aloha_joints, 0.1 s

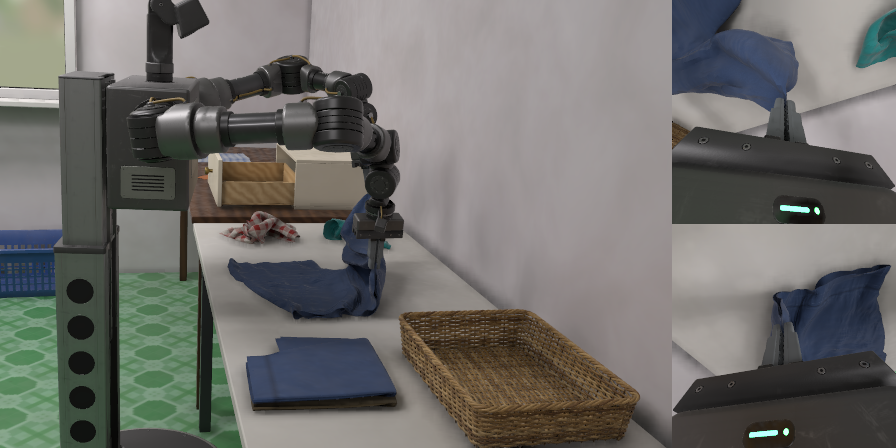R joints 100 21 -112 90 -63 12 64, 566 -141 135, 0 15 -99, -99 -10 -2, 3. L joints 108 34 -107 91 -72 7 117, 615 256 232, 21 -8 -97, 51 86 4, 3. Torso joints 711. Base. Camera 246 -1867 666, 12 96 -24, 99 -11 6
[1.882, 0.587, -1.866, 1.592, -1.260, 0.120, 2.043, 0.03, 1.739, 0.361, -1.956, 1.567, -1.105, 0.205, 1.121, 0.03, 0.711, 0.000, 0.000, 0.000]

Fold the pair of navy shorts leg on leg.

[1.922, 0.607, -1.904, 1.618, -1.248, 0.191, 2.144, 0.03, 1.744, 0.365, -1.954, 1.569, -1.112, 0.218, 1.120, 0.03, 0.710, 0.000, 0.000, 0.000]
